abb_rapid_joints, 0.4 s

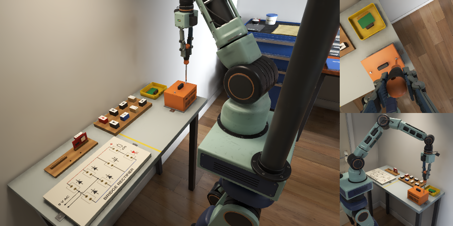R joints 12 37 -46 87 28 68 -50, 424 -365 269, 0 0 -100, -22 -97 0, 31. Torso joints 423. Base. Camera -75 551 655, 45 -67 -59, -85 -53 -4
MoveAbsJ [11.7,36.9,-46.2,87.1,27.8,67.8,-49.8], vmax, fine, tool0;
g_MoveTo 31.5;
Set_torso [422.9];
Set_base [0.0,0.0,0.0];

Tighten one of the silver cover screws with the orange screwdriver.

MoveAbsJ [18.9,33.0,-34.2,87.4,19.5,65.0,-95.3], vmax, fine, tool0;
g_MoveTo 22.4;
Set_base [-0.1,-0.1,0.0];
